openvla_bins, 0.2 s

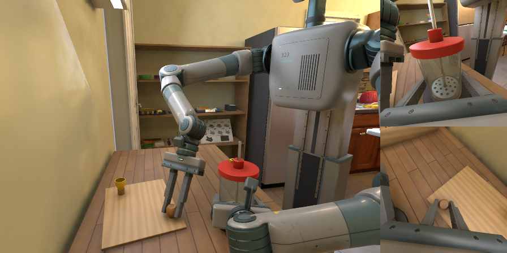R -54 250 602, -24 94 -22, -87 -10 48, 34. L 137 221 606, 14 9 99, 99 3 -14, 102. Camera 408, 0 -97 -23

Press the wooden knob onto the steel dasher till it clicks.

128 128 128 128 128 128 26 128 128 128 128 128 128 166
